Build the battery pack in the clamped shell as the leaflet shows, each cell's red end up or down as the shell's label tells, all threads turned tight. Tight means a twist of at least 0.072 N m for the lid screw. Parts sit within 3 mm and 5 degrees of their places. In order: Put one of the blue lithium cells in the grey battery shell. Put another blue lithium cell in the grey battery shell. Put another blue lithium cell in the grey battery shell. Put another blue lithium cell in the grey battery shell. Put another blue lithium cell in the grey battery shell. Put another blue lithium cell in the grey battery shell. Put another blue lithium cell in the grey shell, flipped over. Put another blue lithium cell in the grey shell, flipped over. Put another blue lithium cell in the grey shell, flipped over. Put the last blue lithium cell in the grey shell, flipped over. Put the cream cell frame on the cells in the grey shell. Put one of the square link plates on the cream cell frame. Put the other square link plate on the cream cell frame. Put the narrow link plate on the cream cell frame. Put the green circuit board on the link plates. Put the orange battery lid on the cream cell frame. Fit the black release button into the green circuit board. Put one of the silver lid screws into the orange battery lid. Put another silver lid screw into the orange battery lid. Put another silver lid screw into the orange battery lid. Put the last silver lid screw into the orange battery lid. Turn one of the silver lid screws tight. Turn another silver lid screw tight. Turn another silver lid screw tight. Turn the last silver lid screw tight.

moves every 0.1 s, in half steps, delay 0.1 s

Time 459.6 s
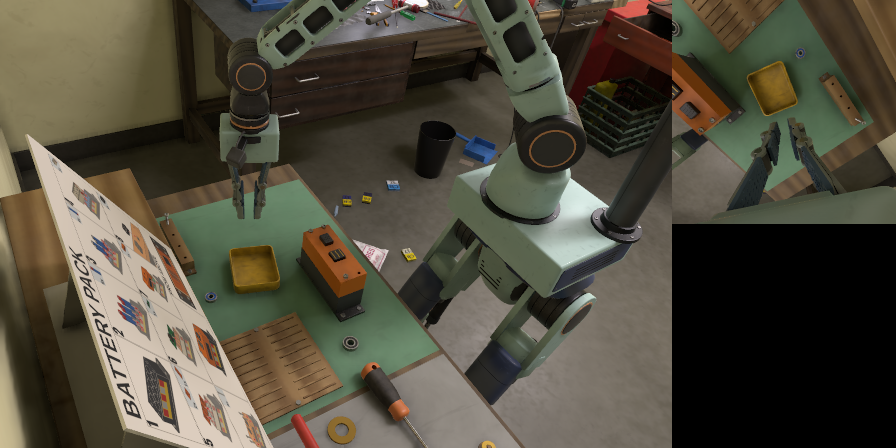C542 R473668446500600500405500468017e543547458

R427508516501398502500e453550542
R425506517499396503500
R425508517499396503500
R425508517501394502500
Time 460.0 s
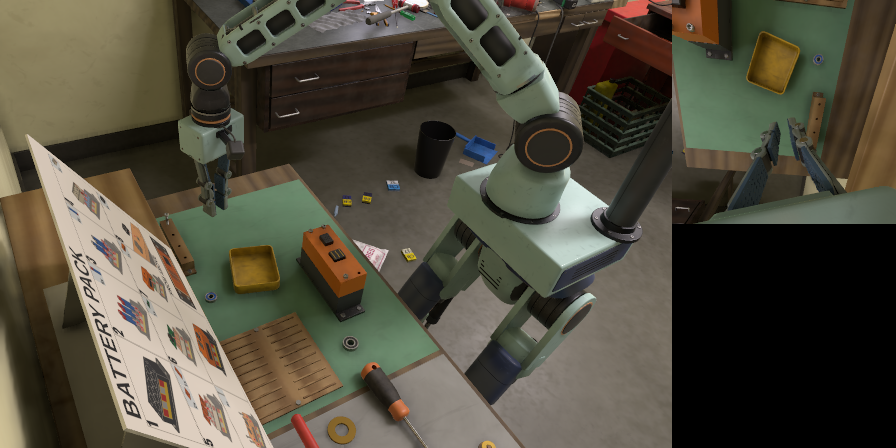C542 R457669450500600500455500411017e533559467

R427508516501398502500
R433506517501406502500
R439506515501412502500
R450508511501428502500
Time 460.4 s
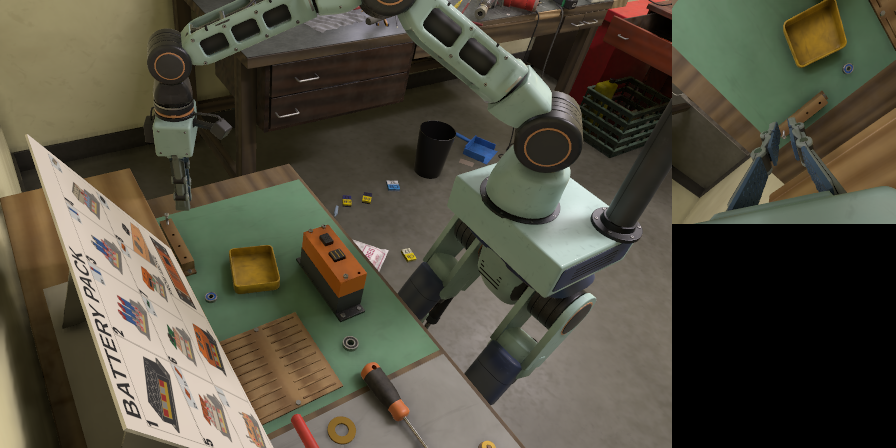C542 R443670453501600500517500401017e525571469

R459508507501444502500
R474514504501466502500
R488520503501484502500
R496516500
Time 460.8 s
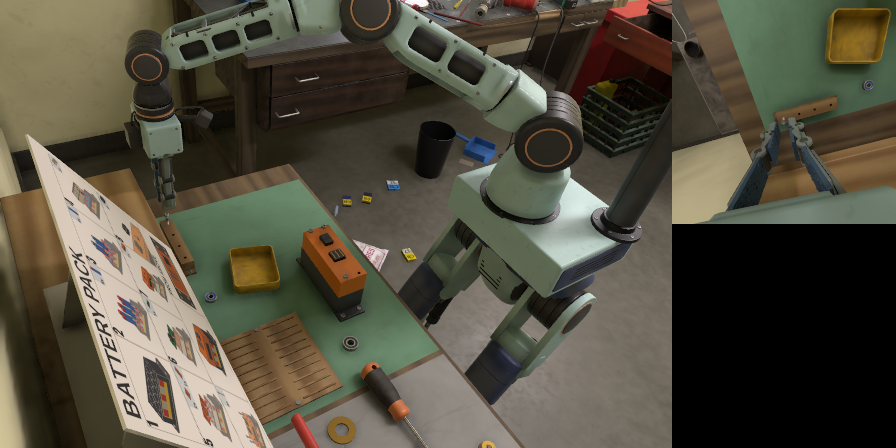C542 R436674454501600500551500414017e519582468

hold
hold
hold
R500512500
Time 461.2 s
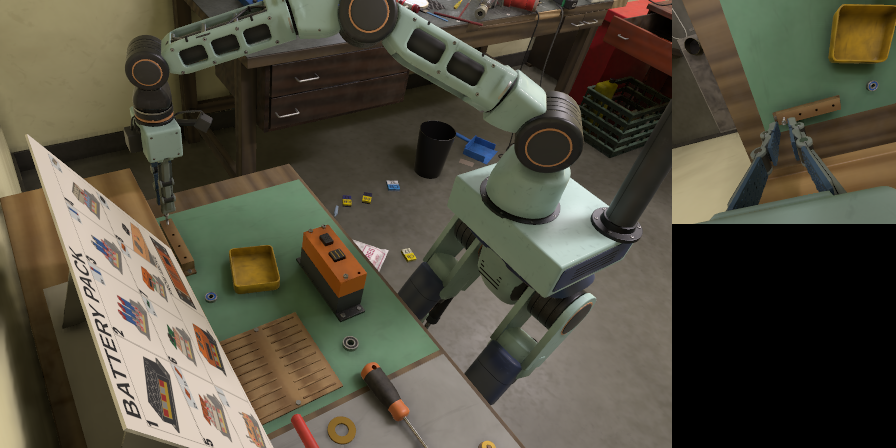C542 R436674454500600500551500414017e519582468

R500524500e498512508
R499530498
R498526501
R499516498
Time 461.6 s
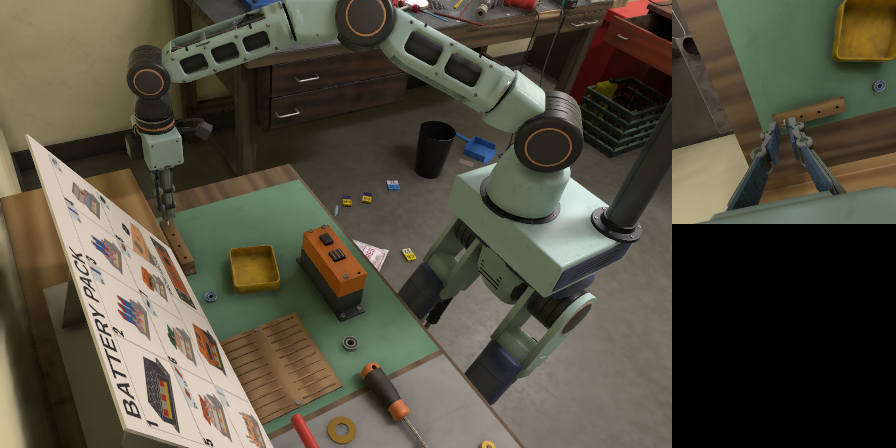C542 R435680454500600500551500414017e518585469

hold
hold
R500500500498498501483
hold
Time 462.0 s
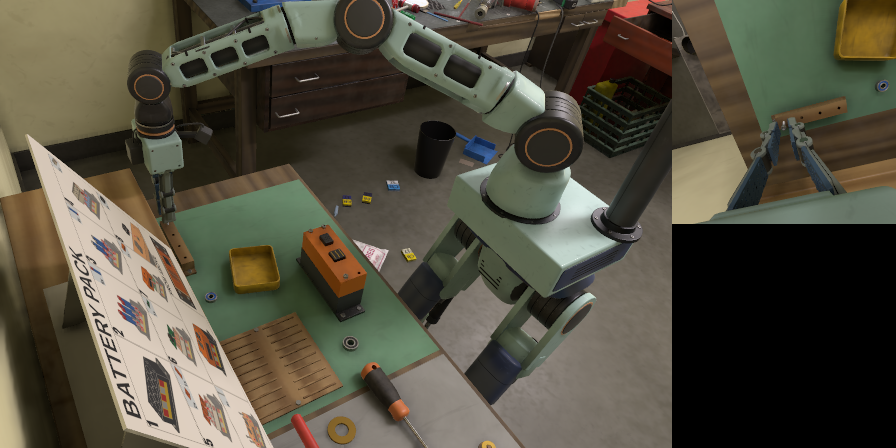C542 R435680454500600500551500414016e518586469

R501500502500500500500
hold
hold
hold
R500486500
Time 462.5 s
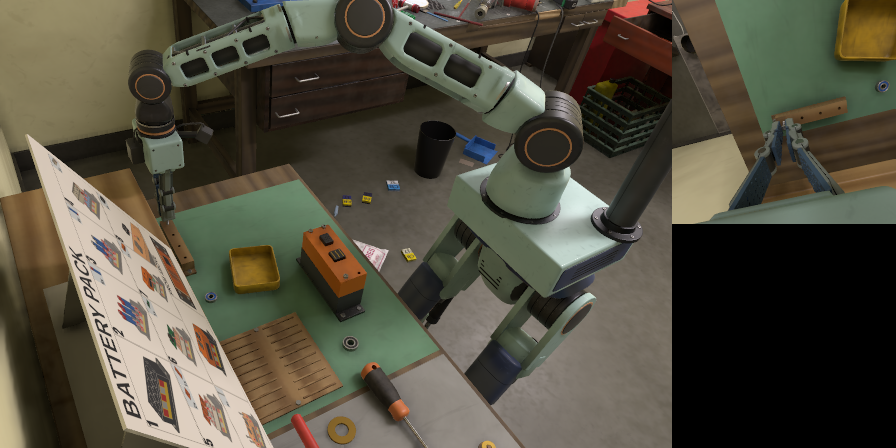C542 R435680454500600500551500414008e518585470

R502470499
R507448496500492500500
R516436492500480500500
R540448484500456500500
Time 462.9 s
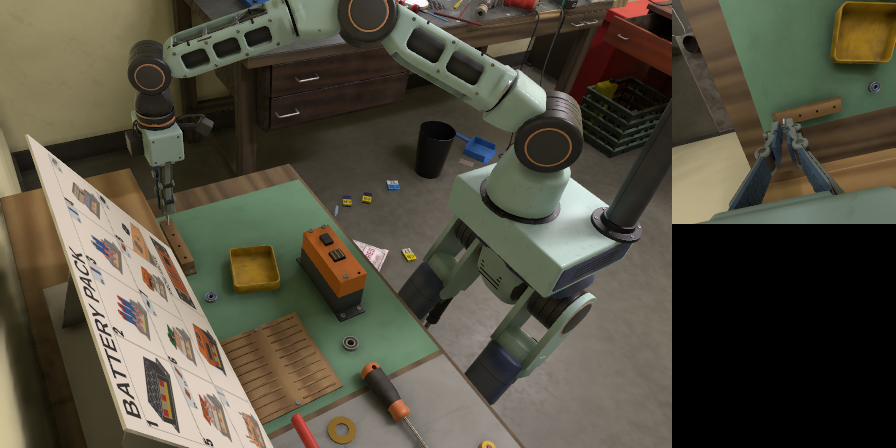C542 R436674454499600500553500415008e520582470

R564472474502430499500
R578486467502412499500e545444533
R588484460501400497500e549446535
R593482460501396497500e549450533
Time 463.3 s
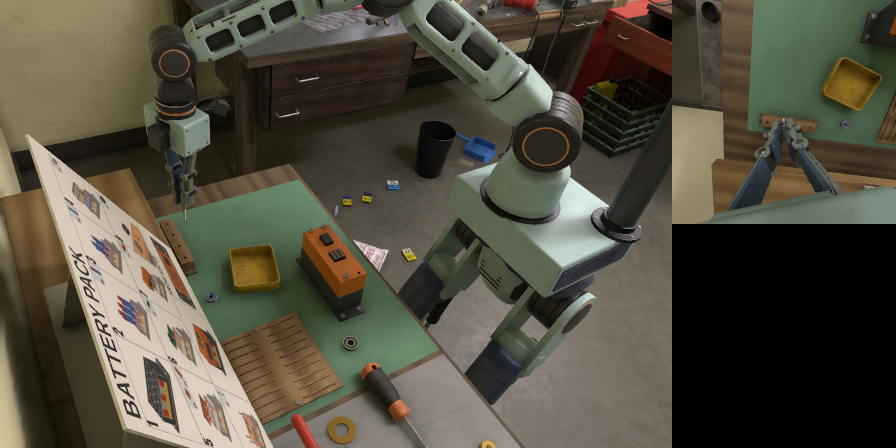C542 R451666448499600501590501457008e531566476

R593482460499396498500e547456529
R593482460499396498500e547462529
R590482462501398497500e541470526
R590484459501396497500e539474525
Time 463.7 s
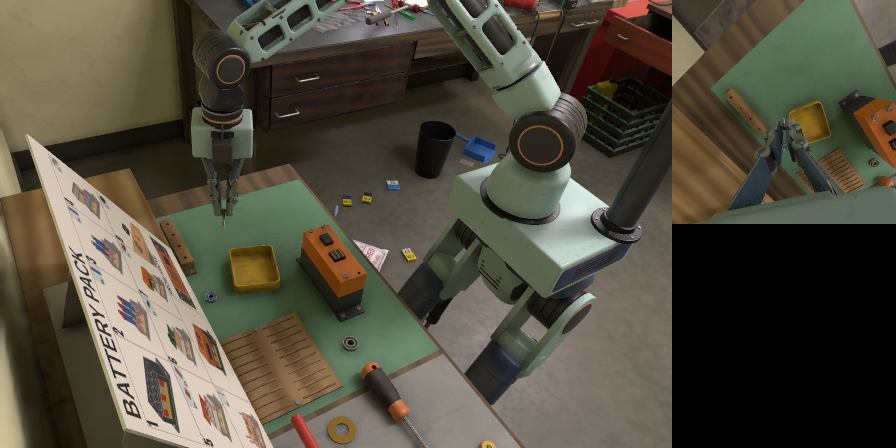C542 R471663439499600500594501534008e541556482

R590484459501398497500e537480524
R593482460501396497500e535482525
R591482461501398497500e531488526
R590484459501398497500e527494528
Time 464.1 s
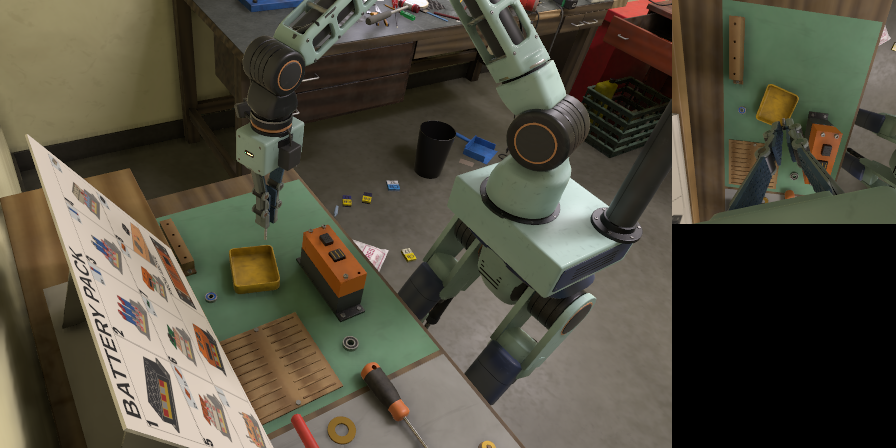C542 R491659431499600501543500590008e549552487

R591484461501396497500e523500528
R593482460501396497500e516504528
R588482460499400498500e508510528
R582486464499408498500e501516523
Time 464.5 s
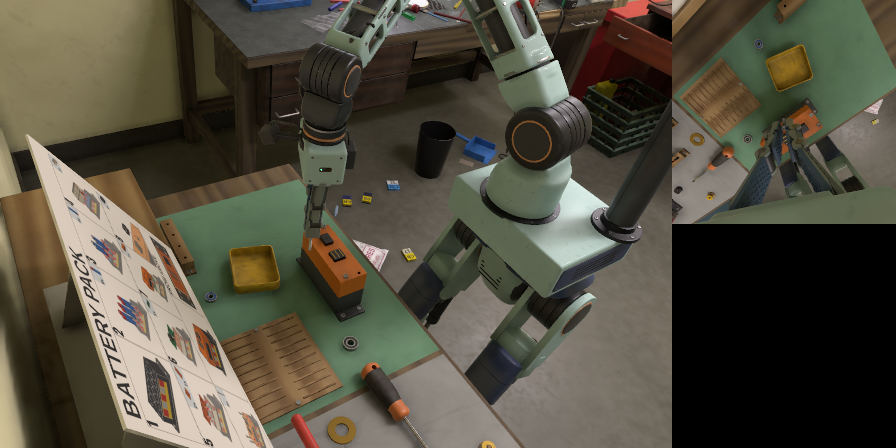C542 R511655423499600502468498595008e554552492

R574488467501418497500
R559490474501434497500
R545494478500448496500
R527508487498468497500
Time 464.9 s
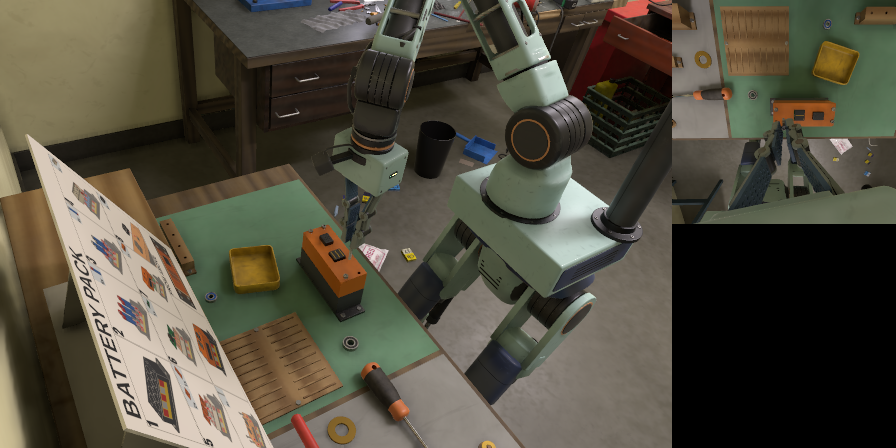C542 R526653417499600502422498562008e552555495

R513518494499486498500
R505514497500496500500
hold
R500500500500500500500
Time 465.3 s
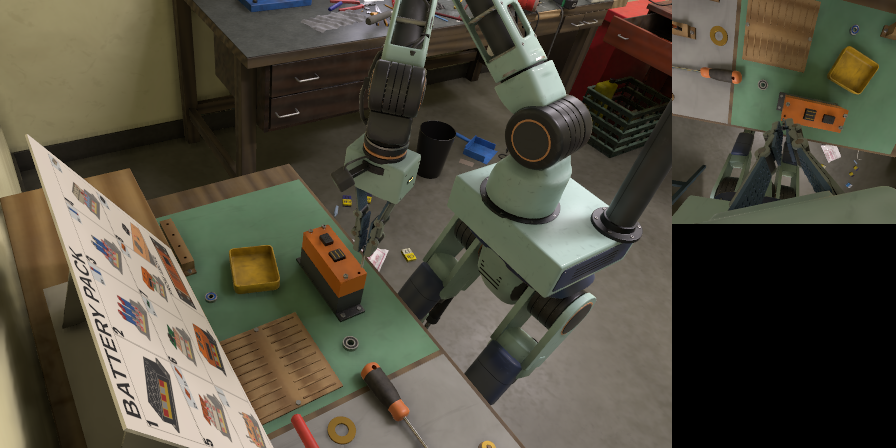C542 R529655416500600501415499553008e551556495

hold
R498500501
R498504501501500502500
R497510502
R498512501499500503500
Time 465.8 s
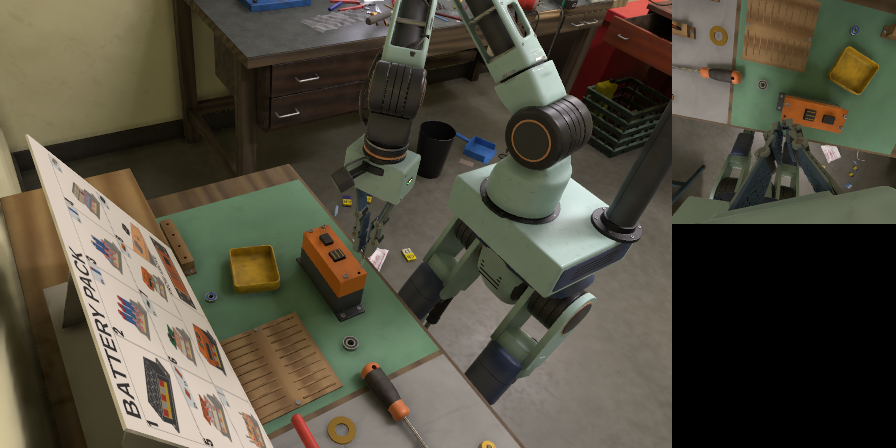C542 R528656416499600501415498553008e550556495

R498510501500500504500
R499508503
R500508500
R500510500
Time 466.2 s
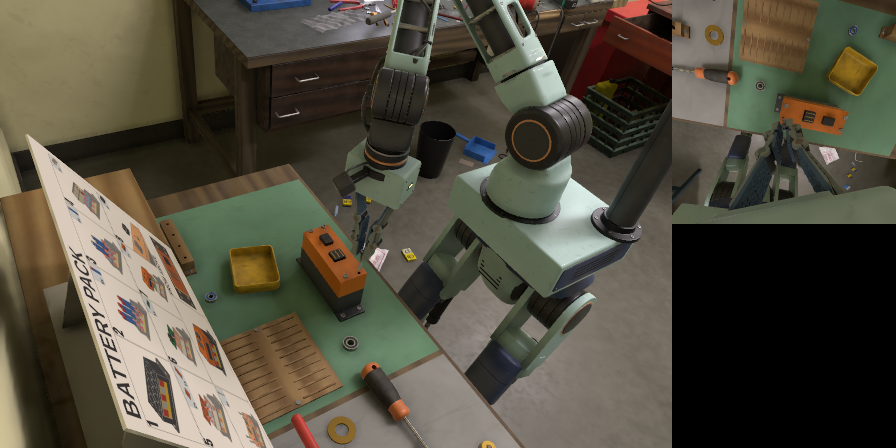C542 R528658416497600502415496553008e550556494

R500510500
R500508500
R500508500
hold
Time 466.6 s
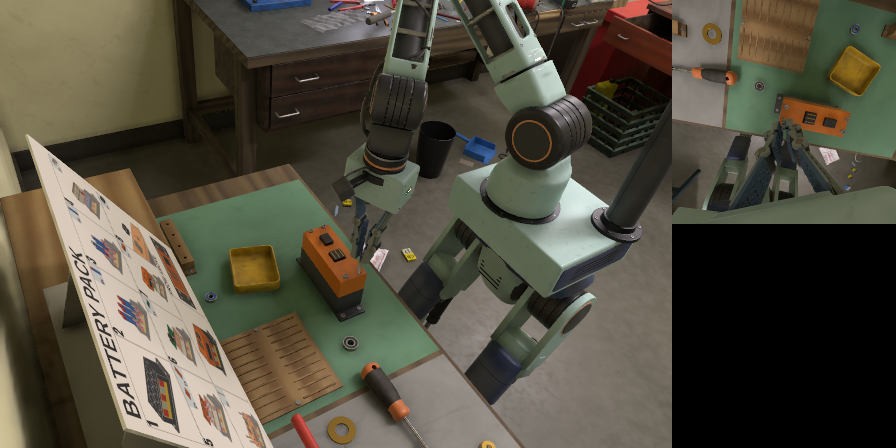C542 R528660416497600502415497553008e549556494

hold
hold
R500504500500494500500
R500512500500486500500
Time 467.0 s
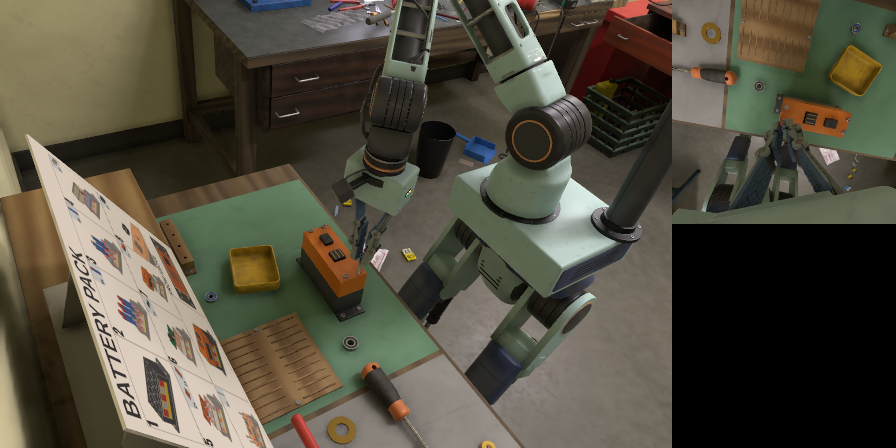C542 R528661416497600502415497553008e549556494

R498522501500476500500
R501528502500468500500
R501528502500466500500
R500526500500470500500
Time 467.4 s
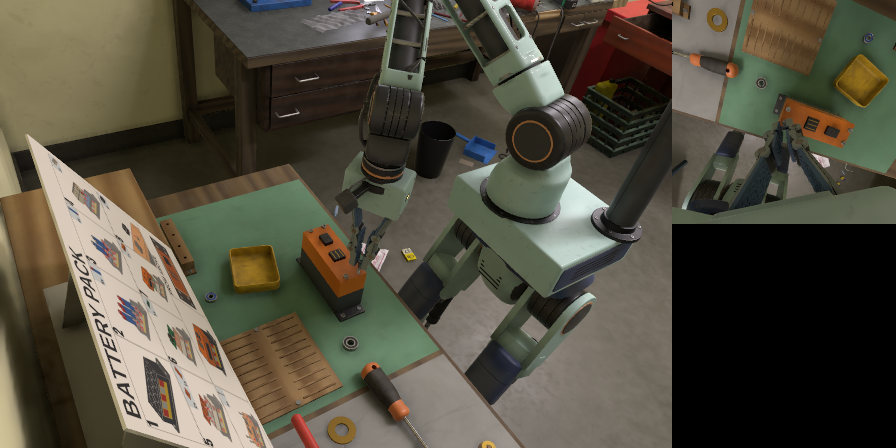C542 R528666416497600501406497535008e545561495

R498522501500484500500
R500518500500494500500
hold
R498504501498508501500
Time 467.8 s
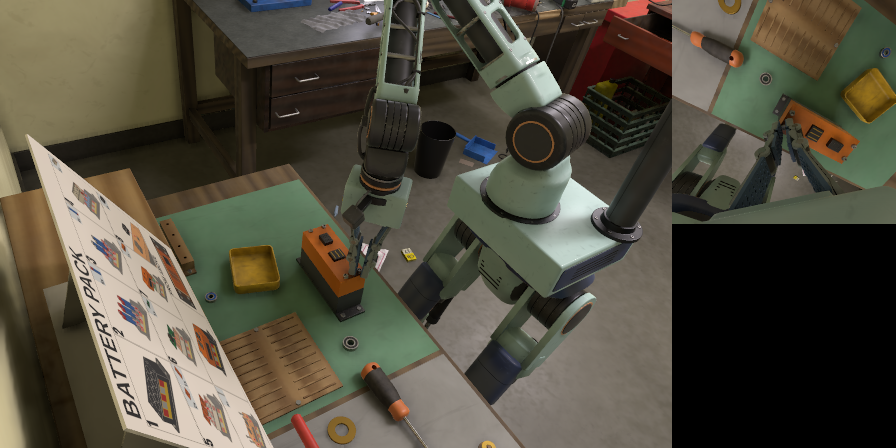C542 R528669416497600501403497524008e543563495

R498504501497548499500
R498504501497590499500
R498504501497610499500e521458470
R498504501498614501500
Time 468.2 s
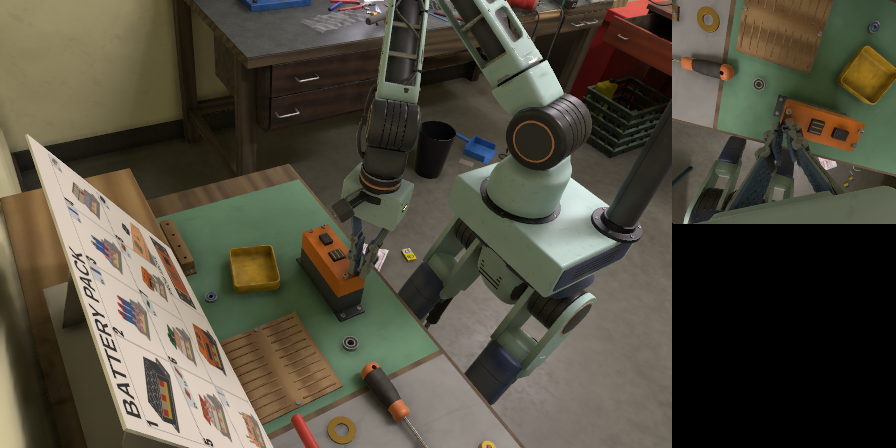C542 R528669416497600500423498563008e547557491

R498504501497616499500
R498502501497614499500
R498502501497616499500
R498502501497614499500
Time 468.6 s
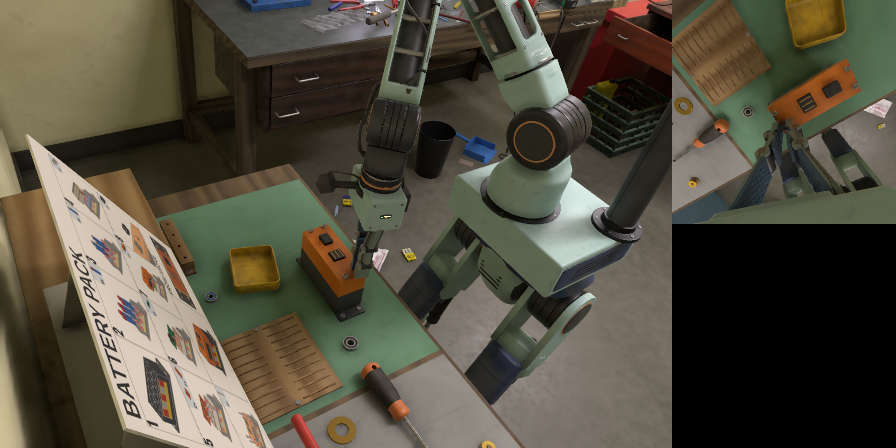C542 R528670416497600500496500600008e553546482

R500502500497618499500e530460447
R499502498497618499500
R499502498497616499500
R499502498498614501500
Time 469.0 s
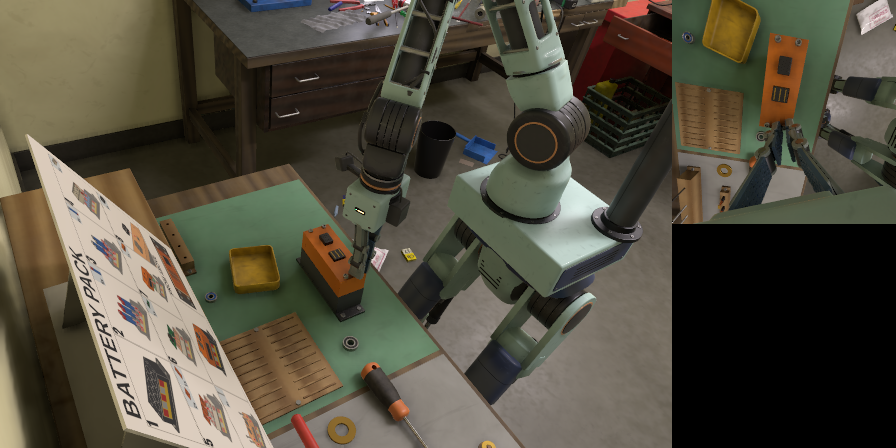C542 R528670416498600500566501575008e558540474

R499502498498614501500
R499502498496612500500e527482457
R499502498496614500500
R499502498496616500500
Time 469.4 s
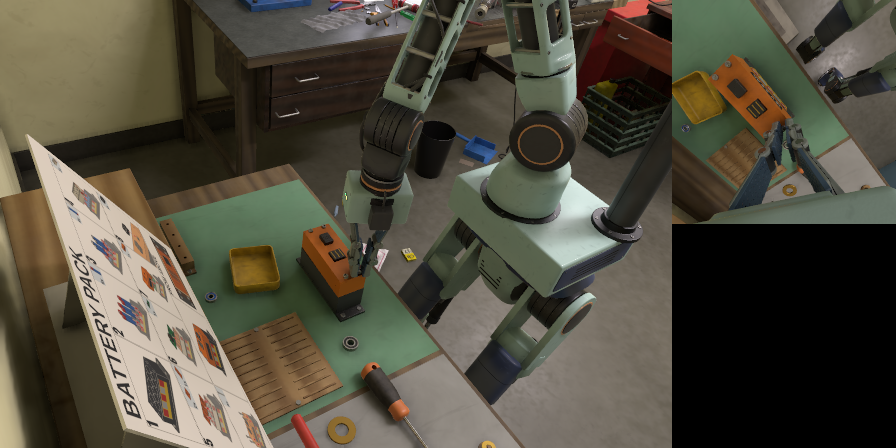C542 R528670417498600501599502490008e566534461

R499502498497612502500
R499502498497614502500e517490470
R497502499496616500500
R497502499494614502500
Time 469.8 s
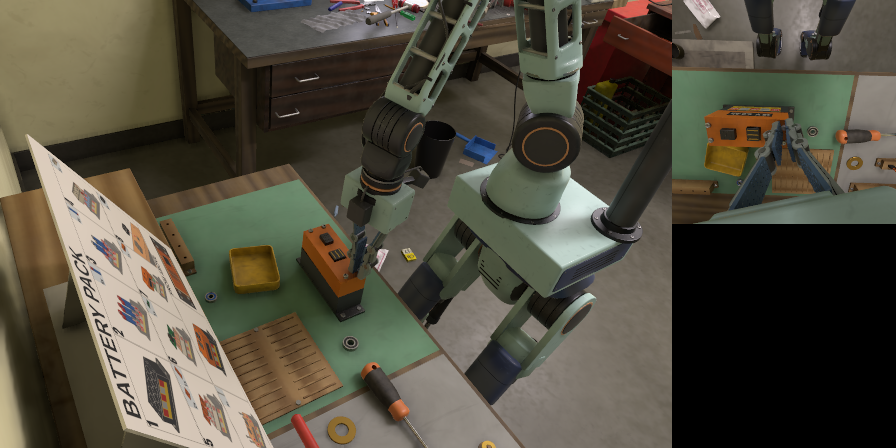C542 R529670416498600501557502418008e569532454

R497502499495612503500
R496502498497614502500
R497502499496612500500
R497502499496616500500
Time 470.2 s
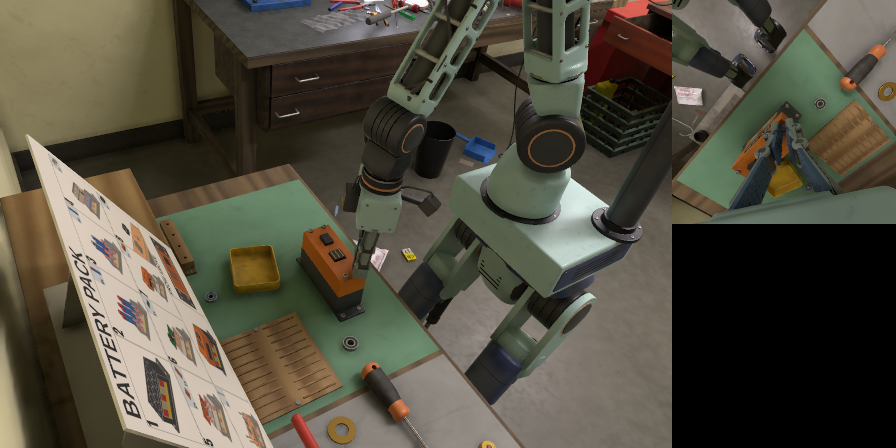C542 R529670416498600501477501403008e572530449

R497504499497614502500e504498488
R497504499497614502500
R497504499494616502500
R497504499496616500500
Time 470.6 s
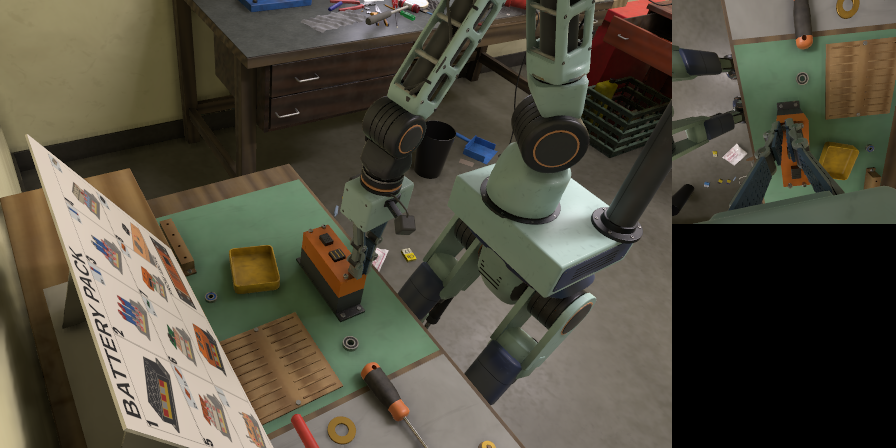C542 R529670416498600501412498453008e574530446

R497504499497614502500
R497504499497612502500
R497504499497612502500
R497504499496606500500e501500494
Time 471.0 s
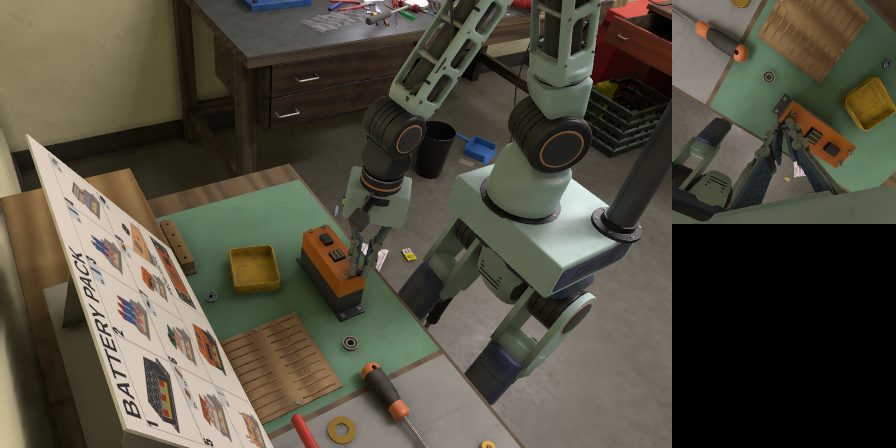C542 R529670416498600501406498535008e575530443

R497504499497570502500
hold
hold
hold
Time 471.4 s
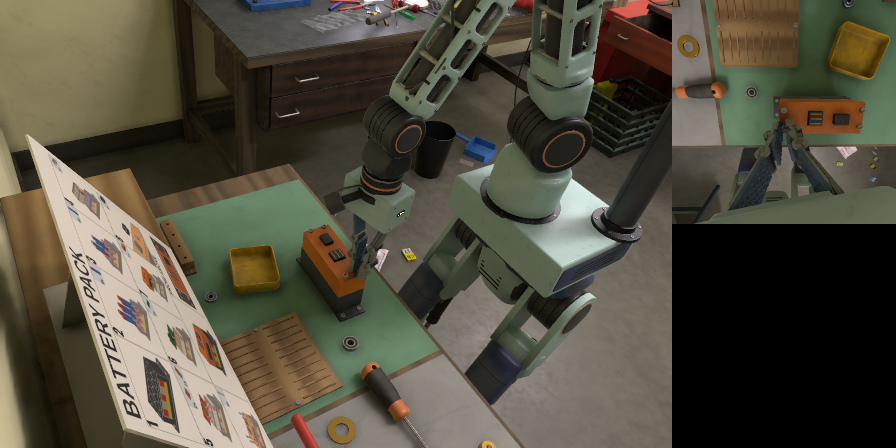C542 R529670416497600500428498570008e576530442

R497504499500500500510
R497504499500500500505
hold
hold
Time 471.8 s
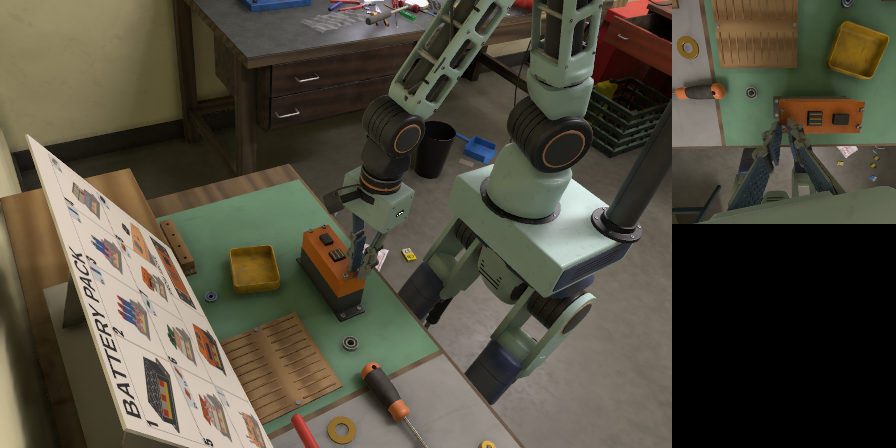C542 R528669416498600500429498570013e575530442

R500504500
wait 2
R500492500
R500482500501490502500
R500484500503452501500
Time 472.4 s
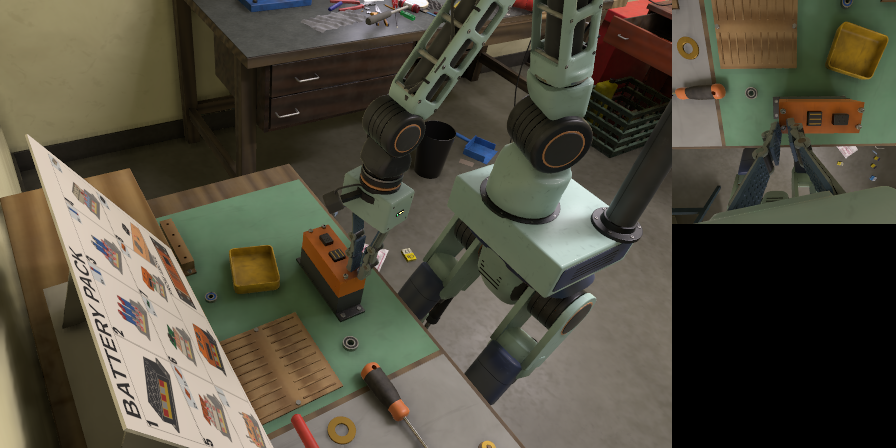C542 R528669416498600500429498570013e576529443

R500494500503412501500
R500500500503390498500
R500500500503388498500
R500500500503388501500
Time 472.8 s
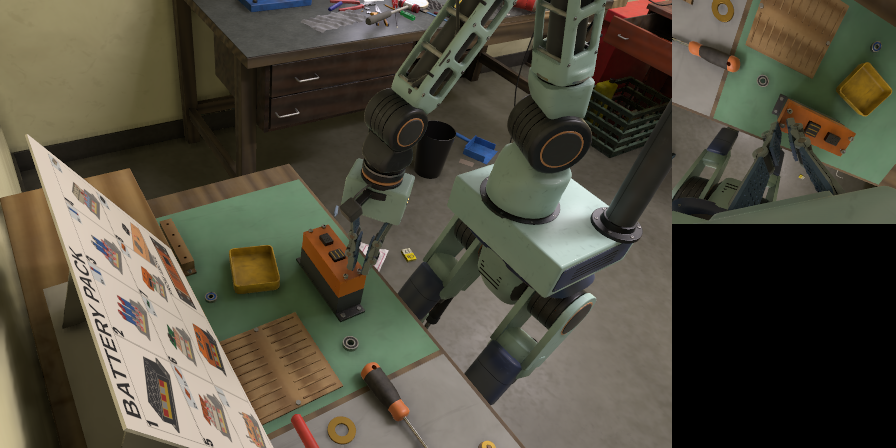C542 R528667416497600501403497522013e578529444

R500500500503390501500
R500500500504388500500
R499500498504388500500e489502516
R500500500502388499500
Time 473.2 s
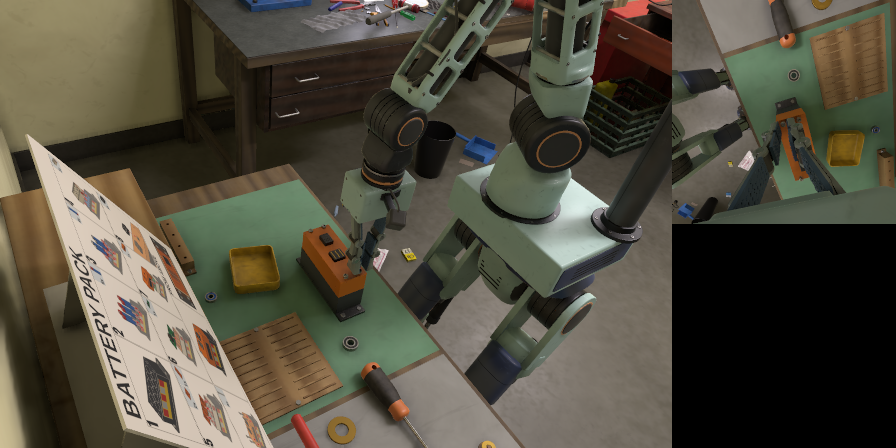C542 R528667416497600501424499435013e576529447

R498500501502386499500
R500500500503390501500
R500500500503388501500
R500500500504388500500
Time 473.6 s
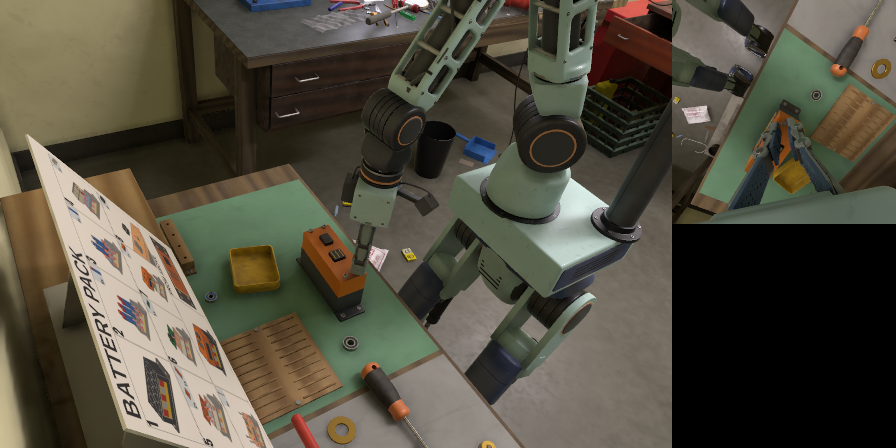C542 R528667416497600501498500400013e575529450

R499500498503388498500
R499500498502388499500
R501500502502390499500e489504524
R501500502503388501500
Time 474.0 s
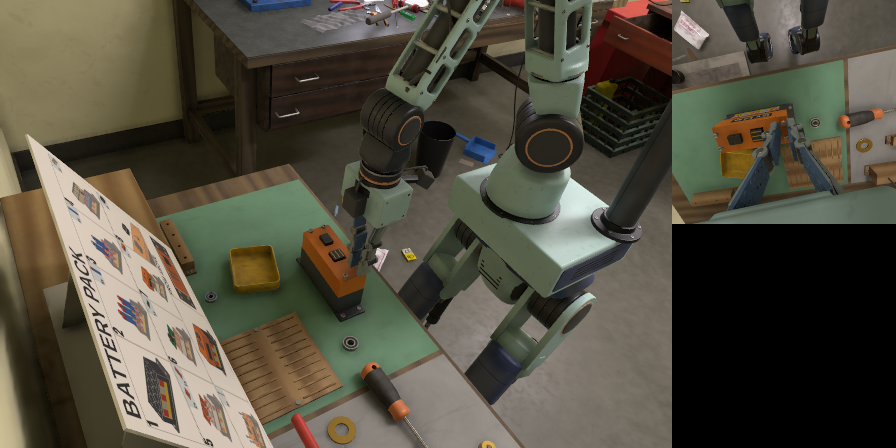C542 R528667416498600500573501432013e572530453

R498500501503388501500
R500500500502388499500
R500500500502390499500e480510536
R500500500503390501500
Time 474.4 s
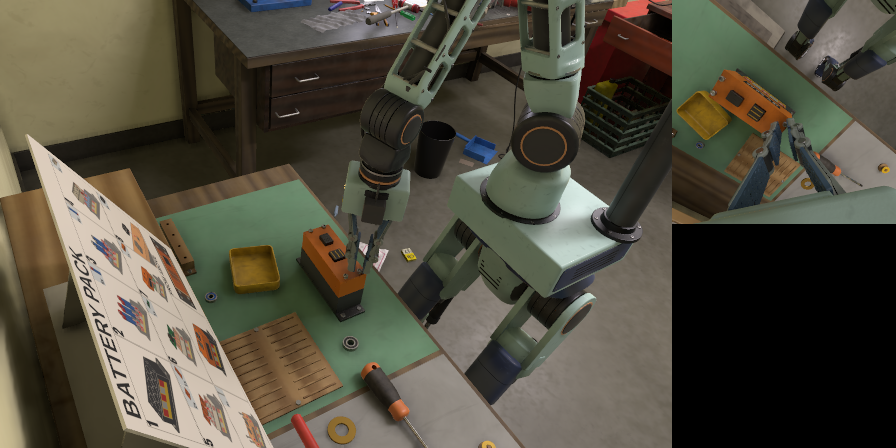C542 R528667416499600501600501509013e569532459

R500500500501388502500
R502500499502388499500
R500500500502388499500e468526554
R500500500502390499500
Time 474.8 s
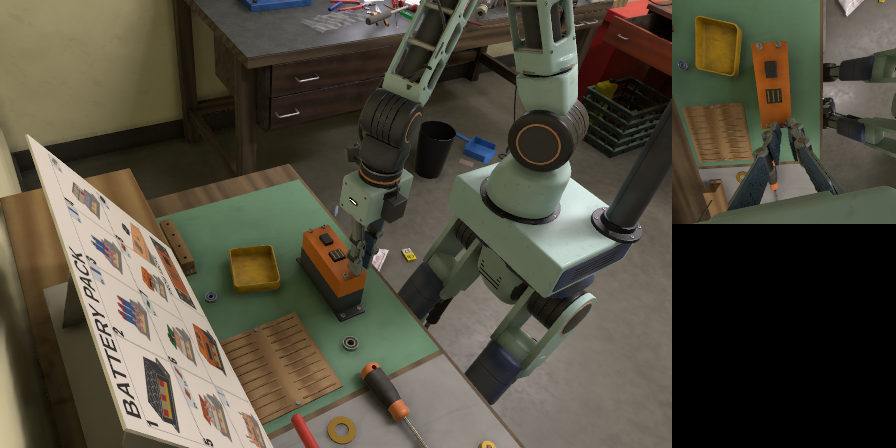C542 R528667416499600501560500580013e564536469

R501500502500388500500
R500500500500390500500
R500502500502388499500
R500502500502390499500
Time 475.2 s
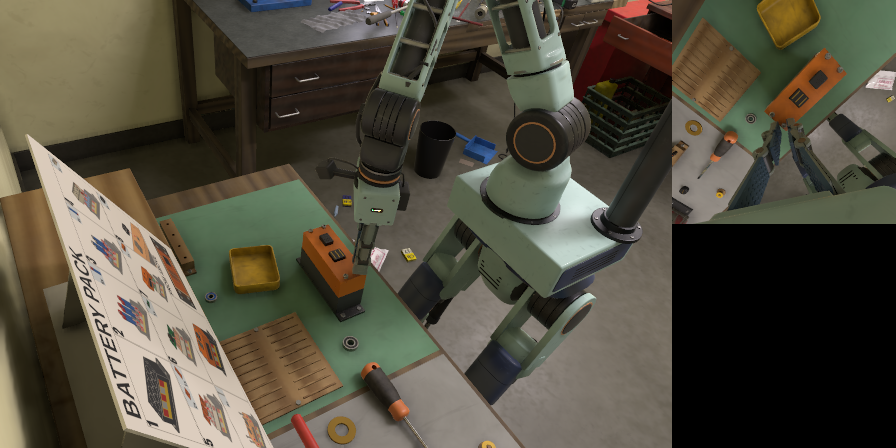C542 R528666416499600501481499598013e556544480

R500500500500388500500
R501500502500388500500
R501500502500398500500
R500502500500436500500
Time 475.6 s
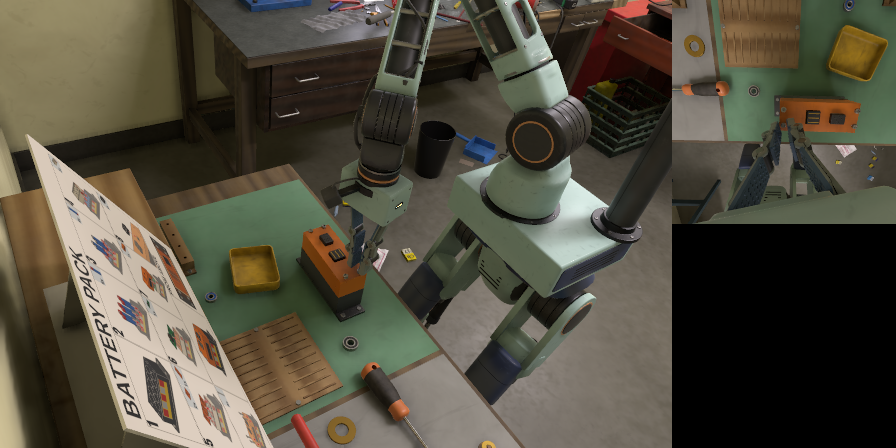C542 R528666417499600501420499560013e551552488

R500502500500476500500
hold
hold
R502504499
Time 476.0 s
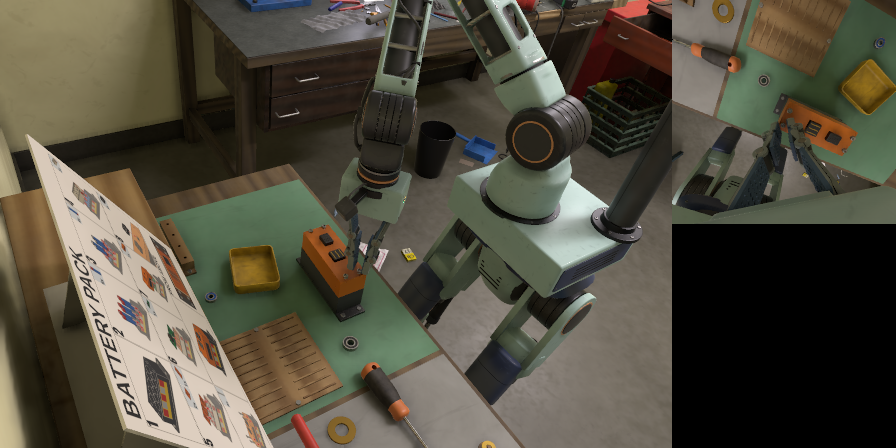C542 R528667416499600501406499534013e548556491

R503510498
R503514498
R502514499502500499487
hold
